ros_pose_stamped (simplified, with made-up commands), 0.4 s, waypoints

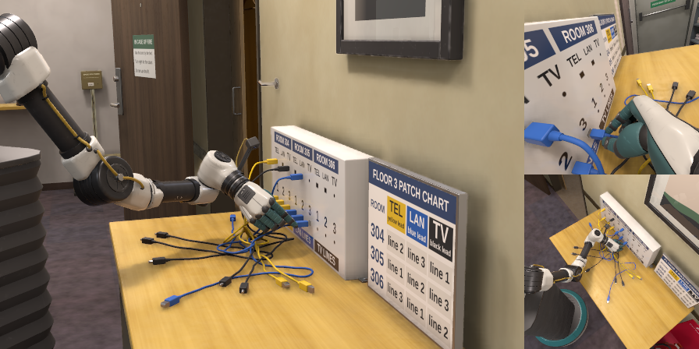R 477 -546 70, 48 -59 -65, -77 -64 1, 0, tips 14 36 125, 16 56 127, 6 43 74, -10 40 66, -22 39 60. Base. Camera -933 -1306 496, 84 50 -19, 51 -86 -2
pose: {position: {x: 0.4769, y: -0.5455, z: 0.0702}, orientation: {x: 0.823, y: -0.385, z: 0.377, w: 0.179}}
gripper: {position: 0.0000}
thumb: {thumb_x: 0.0144, thumb_y: 0.0359, thumb_z: 0.1253}
index: {index_x: 0.0161, index_y: 0.0559, index_z: 0.1267}
middle: {middle_x: 0.0063, middle_y: 0.0433, middle_z: 0.0743}
ring: {ring_x: -0.0102, ring_y: 0.0401, ring_z: 0.0660}
little: {little_x: -0.0216, little_y: 0.0388, little_z: 0.0599}
base: {forward: 0.0000, left: 0.0000, turn_left: 0.000}

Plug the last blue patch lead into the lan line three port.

pose: {position: {x: 0.4819, y: -0.5491, z: 0.0691}, orientation: {x: 0.823, y: -0.384, z: 0.377, w: 0.179}}
thumb: {thumb_x: 0.0163, thumb_y: 0.0505, thumb_z: 0.1208}
index: {index_x: 0.0191, index_y: 0.0406, index_z: 0.1220}
middle: {middle_x: 0.0063, middle_y: 0.0434, middle_z: 0.0713}
ring: {ring_x: -0.0102, ring_y: 0.0401, ring_z: 0.0625}
little: {little_x: -0.0205, little_y: 0.0390, little_z: 0.0564}
